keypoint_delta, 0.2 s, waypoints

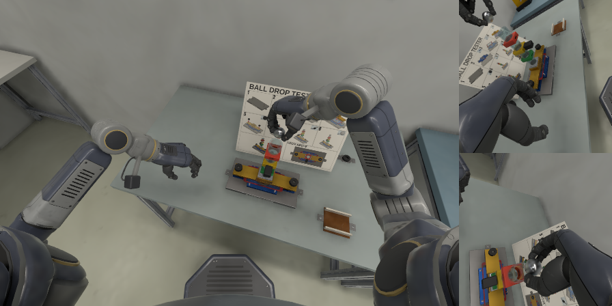R 139 413 346, 0 100 0, -54 0 84, 24, tips 15 26 124, 24 65 126, 6 66 125, -10 42 56, -22 42 51. L -139 533 277, 0 100 0, -97 0 -26, 40, tips 15 -19 125, 24 -74 126, 6 -75 125, -10 -40 66, -22 -39 59. Base. Head 0 56. Camera 734, 0 83 56, 100 0 0

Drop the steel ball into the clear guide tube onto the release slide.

R499512500493500512509500487t502520494i498489497m500489496r500500500l501499501 L501500500504499500495499498t500500500m500501500r500500500l500500500 B500500500
